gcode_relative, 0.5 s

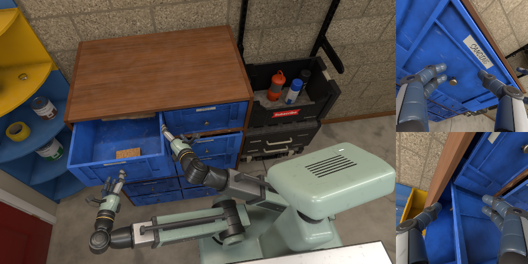R 360 342 1200, 89 28 -36, -14 -58 -80, 76, tips 0 -47 145, 12 46 147, -12 46 147. L 242 579 1126, 98 -12 -17, 3 -71 70, 58, tips 0 38 146, 12 -37 147, -12 -37 147. Camera -186 284 2017, 55 -4 -84, -13 -99 -4

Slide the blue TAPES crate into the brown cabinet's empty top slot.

T1 G91 G1 X-0.3 Y0.2 Z0.0 A0.0 B0.0 C0.0 S76.0
T2 G91 G1 X51.0 Y-0.6 Z0.0 A0.0 B0.0 C0.0 S58.3
